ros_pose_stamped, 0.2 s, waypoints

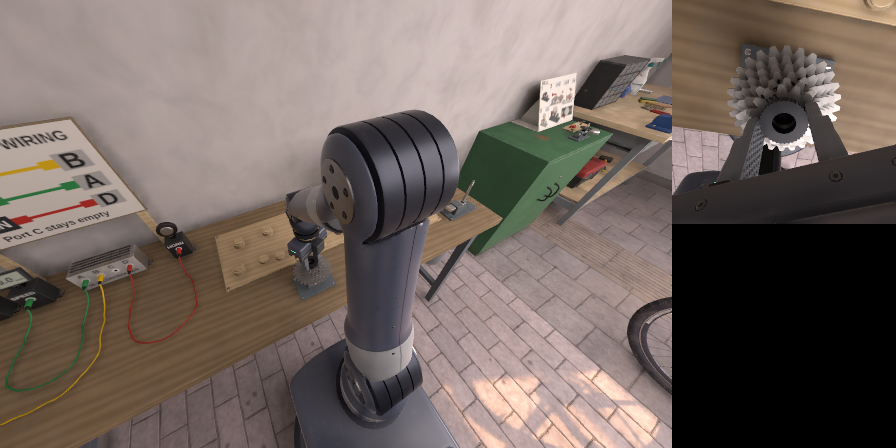R 393 9 122, 0 0 -100, 47 -88 0, 41. Base. Camera 13 117 688, 62 -31 -72, -45 -89 0
pose: {position: {x: 0.3933, y: 0.0085, z: 0.1216}, orientation: {x: -0.970, y: -0.243, z: 0.001, w: 0.000}}
gripper: {position: 0.0413}
base: {forward: 0.0000, left: 0.0000, turn_left: 0.000}

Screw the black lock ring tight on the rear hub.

pose: {position: {x: 0.3933, y: 0.0082, z: 0.1223}, orientation: {x: -1.000, y: -0.005, z: 0.001, w: 0.000}}
gripper: {position: 0.0302}
